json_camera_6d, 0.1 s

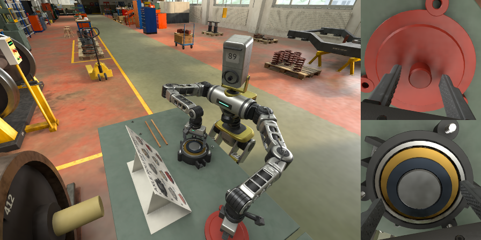R 82 132 983, 0 82 57, -90 -25 36, 110. L 188 432 658, 0 82 57, -54 49 -69, 56. Base. Camera 774, 0 -82 -58
{"right": {"position": [0.082, 0.132, 0.983], "rotation": [-0.433, 0.513, -0.741, -0.901, -0.246, 0.356], "gripper": 0.110}, "left": {"position": [0.188, 0.432, 0.658], "rotation": [0.844, 0.308, -0.439, -0.537, 0.485, -0.690], "gripper": 0.056}, "base": [0.000, 0.000, 0.000]}

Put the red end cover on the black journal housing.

{"right": {"position": [0.061, 0.119, 0.992], "rotation": [-0.401, 0.521, -0.753, -0.916, -0.228, 0.330], "gripper": 0.070}, "left": {"position": [0.188, 0.441, 0.664], "rotation": [0.844, 0.309, -0.438, -0.537, 0.484, -0.692], "gripper": 0.056}, "base": [0.000, 0.000, 0.000]}
